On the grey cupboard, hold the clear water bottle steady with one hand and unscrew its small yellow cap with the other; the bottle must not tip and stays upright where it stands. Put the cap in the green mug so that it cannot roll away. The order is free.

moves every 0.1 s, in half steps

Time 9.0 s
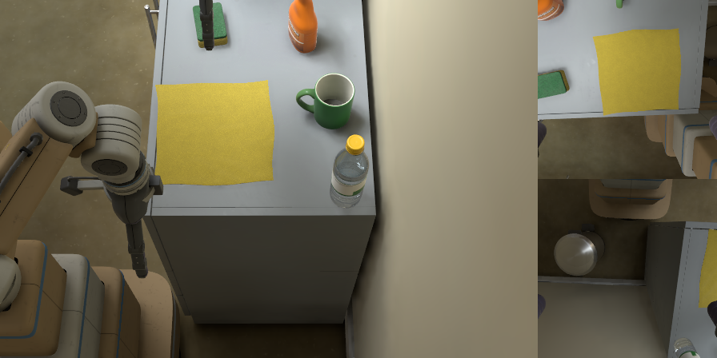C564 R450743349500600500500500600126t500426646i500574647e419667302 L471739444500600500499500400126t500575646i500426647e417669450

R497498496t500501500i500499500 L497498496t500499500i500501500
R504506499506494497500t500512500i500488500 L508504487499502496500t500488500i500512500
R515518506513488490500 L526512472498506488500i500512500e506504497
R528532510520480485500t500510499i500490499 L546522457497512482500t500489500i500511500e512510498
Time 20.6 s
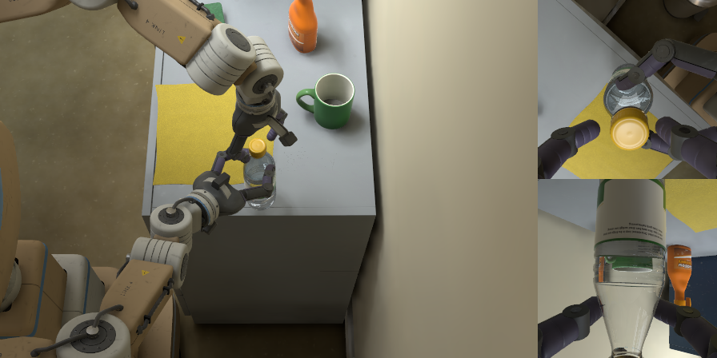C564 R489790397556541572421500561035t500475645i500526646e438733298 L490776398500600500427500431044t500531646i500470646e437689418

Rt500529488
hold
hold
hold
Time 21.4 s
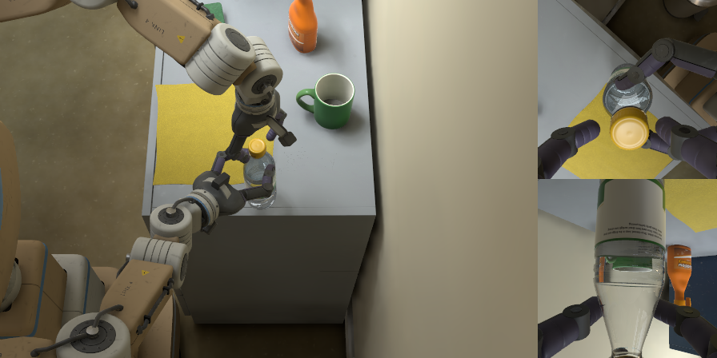C564 R489790397556540572421500561035t500475645i500526646e438733298 L490776398500600500427500431044t500531646i500470646e437689418

hold
R498500498
R498506498
R496512499
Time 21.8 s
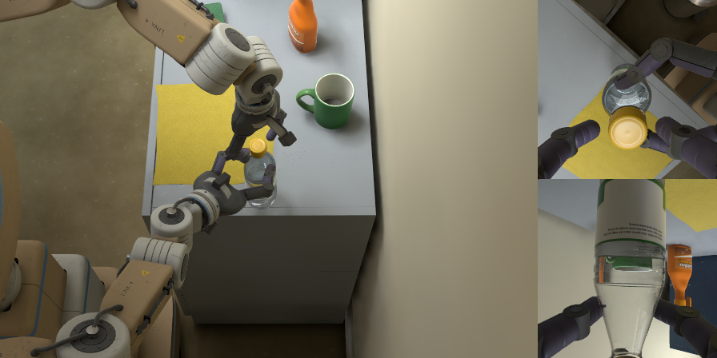C564 R489790397556540572421500561035t500475645i500526645e438733298 L490776398500600500427500431044t500531646i500470646e437689418

R495514497
hold
R495516495
hold
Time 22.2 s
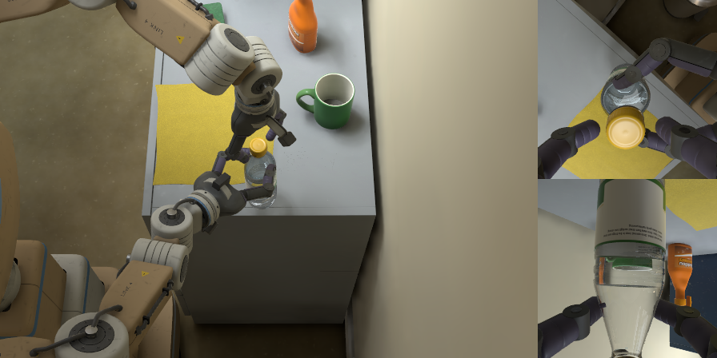C564 R490790397556539573421500561035t500475645i500526645e438734298 L490776398500600500427500431044t500531646i500470646e438690418

hold
L500496500
L500494500t500494499i500509498
Lt500496500i500504500
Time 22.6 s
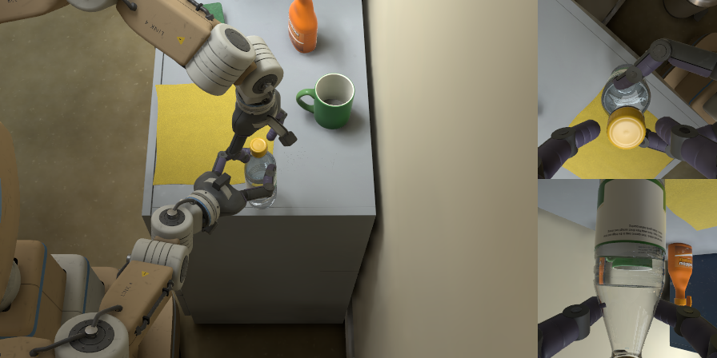C564 R490790397556539573421500561035t500475645i500526645e438734298 L490776398500600500427500431041t500530646i500472646e438690418

L498496500t500496500i500504500
Lt500497501i500503501
Lt500496501i500504501
Lt500496500i500504500
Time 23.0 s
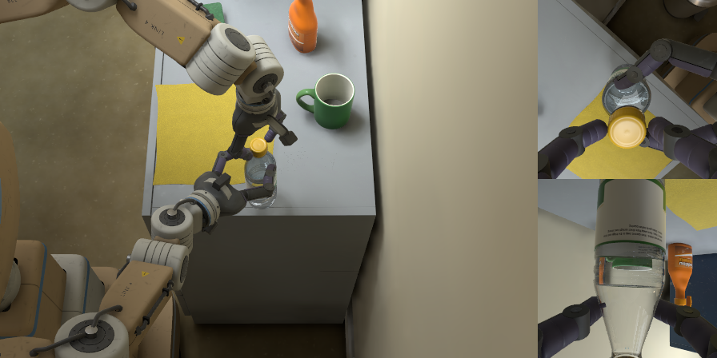C564 R490790397556539573421500561035t500475645i500526645e438734298 L490775398500600500427500431031t500524646i500477647e438690418

Lt500495500i500505500
Lt500494498i500508497
Lt500483493i500525489
Lt500472486i500540478
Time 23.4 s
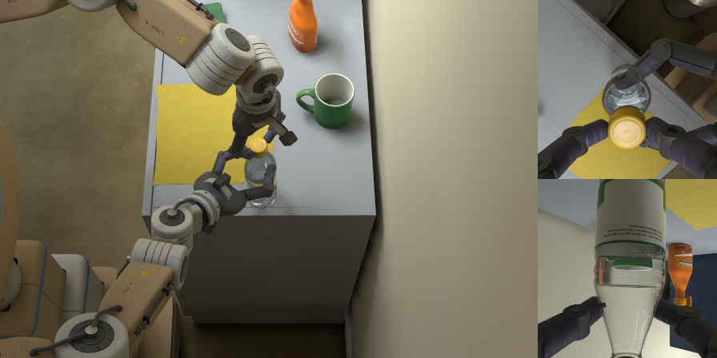C564 R490790397556539573421500561035t500475645i500526645e438734298 L490776398500600500427500431025t500521646i500479646e438690418

Lt500469484i500543474
R493514495
hold
Li500543475
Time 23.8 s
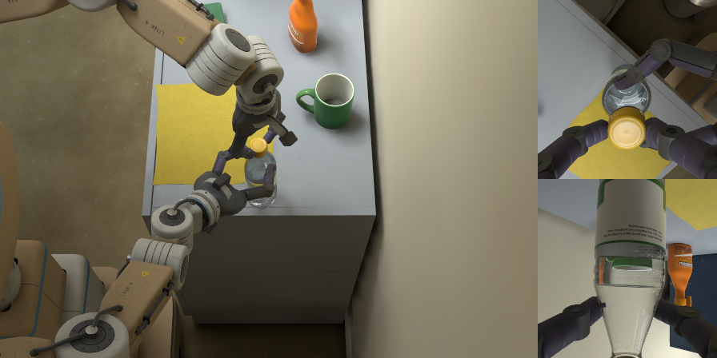C564 R490790397556539573421500561035t500475645i500526645e438734298 L490776398500600500427500431024t500520645i500480646e438690418

hold
hold
hold
L498494500
hold
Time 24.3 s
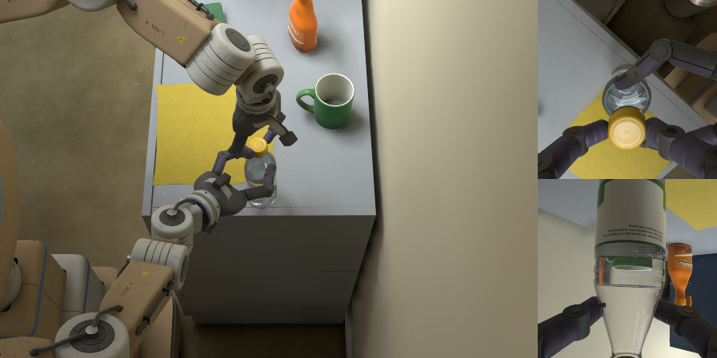C564 R490790397556539573421500561035t500475645i500526645e438734298 L490776398500600500427500431024t500520645i500480646e438690418

hold
hold
L498494498500480500500
L498494498500460500500
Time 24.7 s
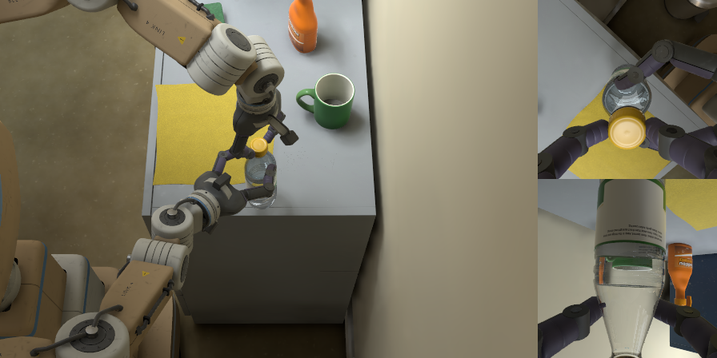C564 R490790397556539573421500561035t500475645i500526645e438734298 L490776398500600500431500427024t500520645i500480646e438690418

R493514495 L498494498500444500500
L496494501500434500500
L494492501500428500500
L496492499500422500500
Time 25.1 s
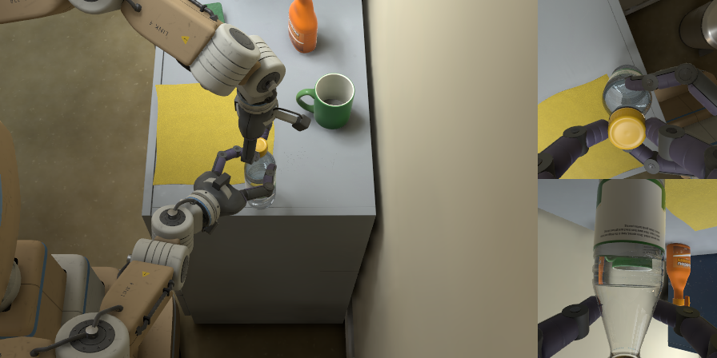C564 R489790397556539573420500560035t500474645i500525645e438734298 L490776398500600500472500404024t500520645i500480646e439693418

L498492498500420500500
L496492499500422500500
L496494499500450500500
L496494499500482500500
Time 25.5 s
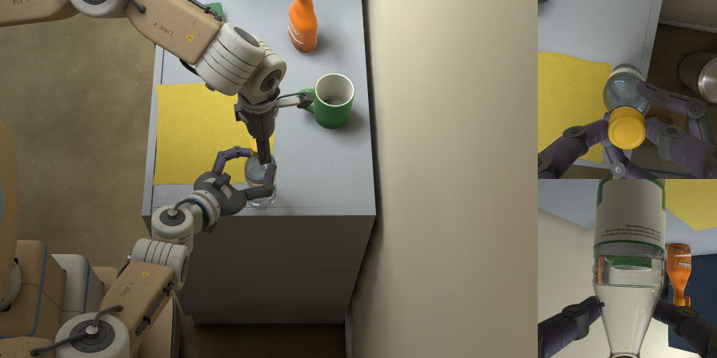C564 R490790397556539573421500561035t500474645i500525645e438734298 L491775398500600500522500402024t500520645i500480646e439695417

hold
hold
L496494499500458500500
L496492499500414500500e499502494
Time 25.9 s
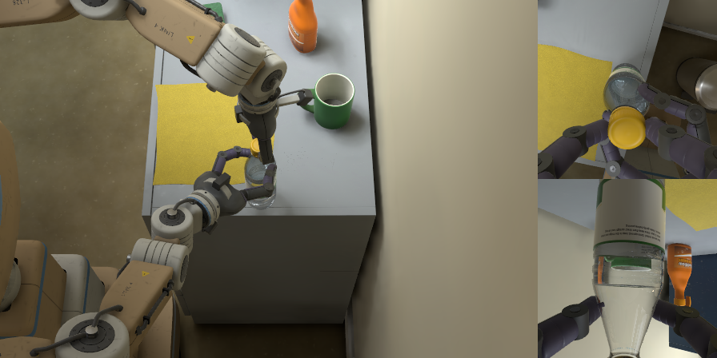C564 R490790397556539573421500561035t500474645i500525645e438734298 L491775398500600500536500407024t500520645i500480646e440696416

L496492501500400500500e497496496
L496494501500396500500e499500494
L496494499502398500500
L496494499502398500500e499502496
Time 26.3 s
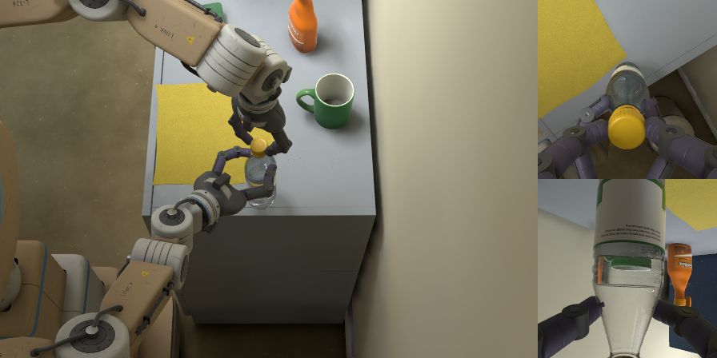C564 R490790397556539573421500561035t500474645i500525645e438734298 L491775398499600501590501457024t500520645i500480646e439696416

L496494499500396498500
L496494501500396500500e499502496
L496494501500396500500
L496494499500396500500e499498494
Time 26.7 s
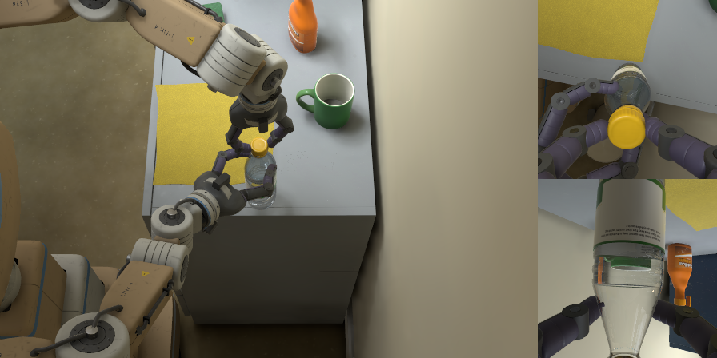C564 R490790397556539573421500561035t500474645i500525645e438734298 L491775398499600500594501534024t500520645i500480646e440696416

L496494499500398500500
L496494501500398500500e501504494
L496494501500398500500e500498498
L496494499502398500500e498496498
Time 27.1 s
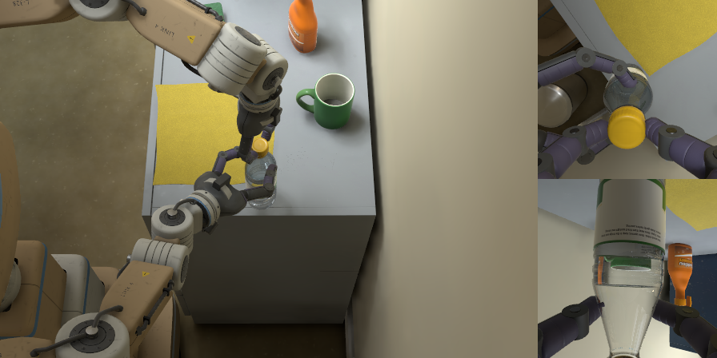C564 R490790397556539573421500561035t500474645i500525645e438734298 L491775398499600499545501590024t500520645i500480646e439696417

L496494499502396500500
L496494499500398500500e501506496
L496494501500396500500e500500500
L496494501500400500500e500500498
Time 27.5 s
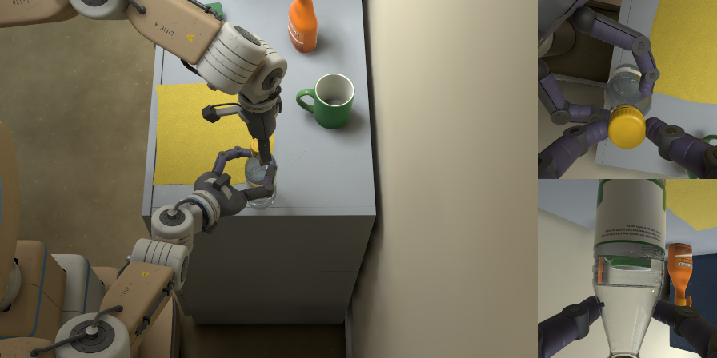C564 R490790397556539573421500561035t500474645i500525645e438734298 L491775398499600499468500595024t500520645i500480646e439696417

L496494501500398500500e499502496
L496494501500398500500e499500496
L496492501502400500500e499500496
L496492501502404500500e499498494
